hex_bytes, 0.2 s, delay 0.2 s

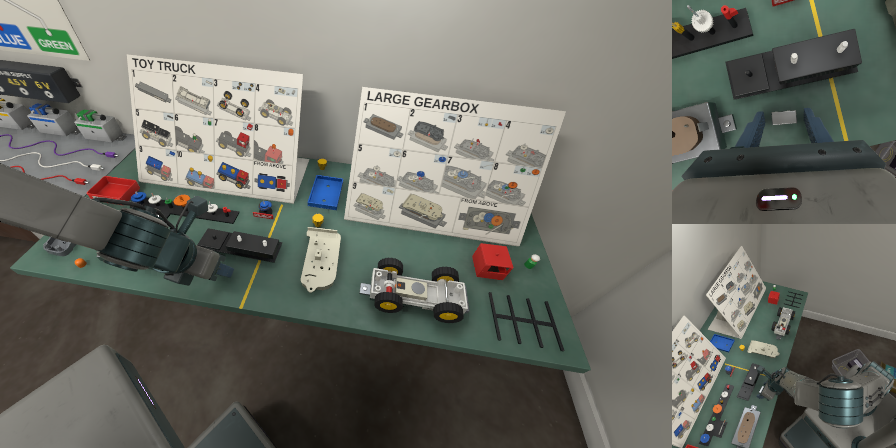R -228 534 344, 14 91 40, 95 0 -32, 56. Camera 550, 3 75 66, 100 -5 0

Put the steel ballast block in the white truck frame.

800800800800800800F54
